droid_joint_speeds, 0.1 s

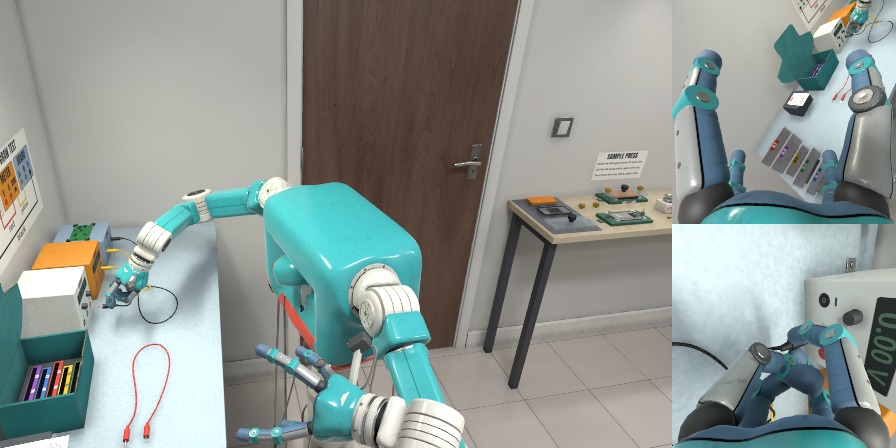R joints 43 61 -40 120 45 -81 121, 510 -287 67, 56 2 -83, 39 -88 25, 0, tips 0 19 94, 14 0 120, 0 15 120, 19 0 71. L joints 11 62 56 102 -55 91 -109, 341 473 395, 58 -80 -15, -79 -60 13, 126, tips 0 73 123, 73 0 123, 0 -73 123, -73 0 123. Torso joints 403. Base. Camera 513 950 914, -41 -78 -46, -89 45 4

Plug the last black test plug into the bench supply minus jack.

[0.09, -0.28, -0.16, -0.27, -0.20, -0.02, 0.04, 1.00, 0.000, 0.000, 0.000, 0.000, 0.000, 0.000, 0.000, 0.000, 0.000, 0.000, 0.000, 0.000, 0.01, 0.00, -0.02, -0.02, -0.01, 0.00, -0.01, 0.00, 0.000, 0.000, 0.000, 0.000, 0.000, 0.000, 0.000, 0.000, 0.000, 0.000, 0.000, 0.000, 0.000, 0.000, 0.000, 0.00]
